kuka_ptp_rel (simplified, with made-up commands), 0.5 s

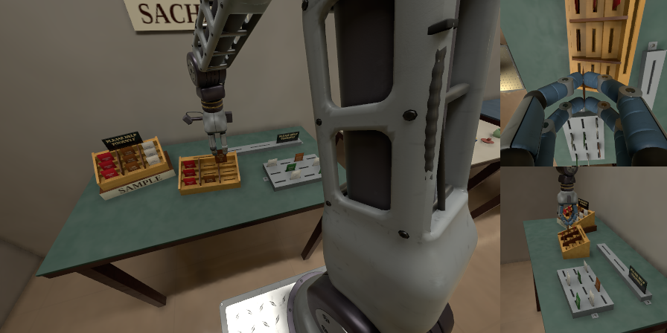R joints -16 20 106 0 54 21, 785 143 175, 0 0 -100, 100 -8 0, 0, tips 18 -7 146, 18 7 147, -18 8 146, -18 -6 146. Torso joints 370. Camera 306 168 527, 71 -20 -68, -27 -96 0

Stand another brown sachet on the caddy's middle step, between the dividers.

PTP_REL {A1 -3.84, A2 3.68, A3 -5.14, A4 -0.18, A5 1.56, A6 4.42}
GRIP(0.5)
